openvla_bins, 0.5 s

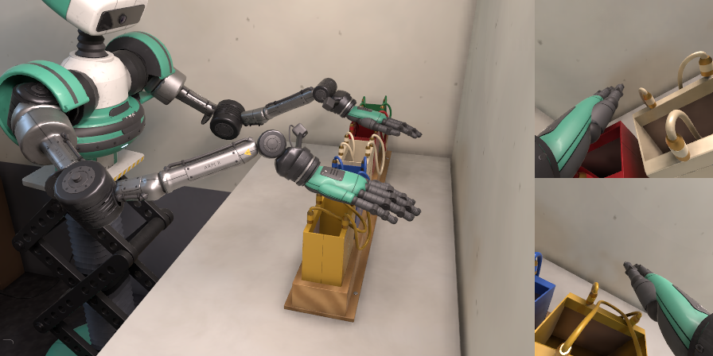R 170 84 928, 34 85 40, 89 -15 -43, 29, tips 55 104 74, 27 144 96, 4 153 102, -18 145 97, -40 123 85. L 304 -72 1358, 29 93 22, -92 21 33, 29, tips 55 -104 74, 27 -143 97, 4 -153 102, -17 -145 97, -40 -123 85. Base. Camera 641, -1 -91 -42

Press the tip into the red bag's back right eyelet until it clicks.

128 122 126 128 128 128 78 128 128 128 128 128 128 128 128 128 128 128 128 128 128 128 131 141 134 128 128 128 79 128 128 128 128 128 128 128 128 128 128 128 128 128 128 128 128 128 128
